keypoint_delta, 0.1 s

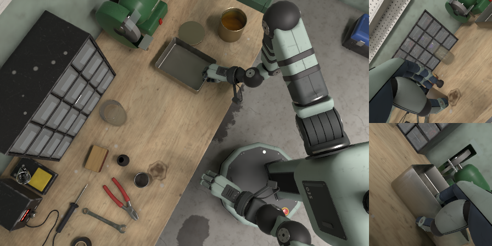R 100 945 380, -35 93 14, -86 -37 34, 3, tips 13 26 104, 18 43 105, 3 41 105, -10 42 102. L 97 774 -8, -30 93 19, 79 36 -50, 29, tips 13 -18 105, 18 -60 105, 4 -61 105, -10 -61 102. Camera 965, 2 98 21, 100 -2 0

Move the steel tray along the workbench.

R500500500497498501504502498t503526489i499489494m501494496r500496500 L500500500504502498497498502t500500500i500500499m500500500r500500500
